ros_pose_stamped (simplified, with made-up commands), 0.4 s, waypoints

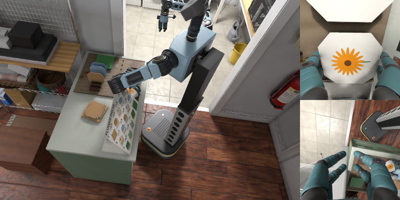R 419 -249 1146, 0 0 -100, -71 70 0, 16, tips 19 -16 131, 19 16 131, -19 16 131, -19 -16 131. L 321 214 840, 0 0 -100, -82 -57 0, 112, tips 19 74 126, 19 -73 127, -19 -73 126, -19 74 126. Base. Camera -320 918 2142, 30 -47 -83, -76 -64 9
right_pose: {position: {x: 0.4190, y: -0.2489, z: 1.1456}, orientation: {x: -0.386, y: 0.923, z: 0.000, w: 0.001}}
right_gripper: {position: 0.0162}
right_thumb: {thumb_x: 0.0185, thumb_y: -0.0163, thumb_z: 0.1310}
right_index: {index_x: 0.0186, index_y: 0.0162, index_z: 0.1310}
right_middle: {middle_x: -0.0186, middle_y: 0.0159, middle_z: 0.1309}
right_ring: {ring_x: -0.0186, ring_y: -0.0164, ring_z: 0.1307}
left_pose: {position: {x: 0.3211, y: 0.2137, z: 0.8401}, orientation: {x: -0.886, y: 0.465, z: -0.001, w: 0.001}}
left_gripper: {position: 0.1117}
left_thumb: {thumb_x: 0.0186, thumb_y: 0.0739, thumb_z: 0.1264}
left_index: {index_x: 0.0186, index_y: -0.0732, index_z: 0.1268}
left_middle: {middle_x: -0.0186, middle_y: -0.0732, middle_z: 0.1263}
left_ring: {ring_x: -0.0186, ring_y: 0.0736, ring_z: 0.1265}
base: {forward: 0.0000, left: 0.0000, turn_left: 0.000}

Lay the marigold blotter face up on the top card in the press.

right_pose: {position: {x: 0.4189, y: -0.2488, z: 1.1456}, orientation: {x: -0.386, y: 0.923, z: 0.000, w: 0.001}}
right_thumb: {thumb_x: 0.0185, thumb_y: -0.0162, thumb_z: 0.1309}
right_middle: {middle_x: -0.0186, middle_y: 0.0160, middle_z: 0.1309}
left_pose: {position: {x: 0.3208, y: 0.2137, z: 0.8633}, orientation: {x: -0.886, y: 0.465, z: -0.001, w: 0.001}}
left_thumb: {thumb_x: 0.0186, thumb_y: 0.0707, thumb_z: 0.1280}
left_index: {index_x: 0.0186, index_y: -0.0669, index_z: 0.1297}
left_middle: {middle_x: -0.0186, middle_y: -0.0680, middle_z: 0.1286}
left_ring: {ring_x: -0.0186, ring_y: 0.0681, ring_z: 0.1290}
base: {forward: -0.0001, left: 0.0002, turn_left: 0.000}
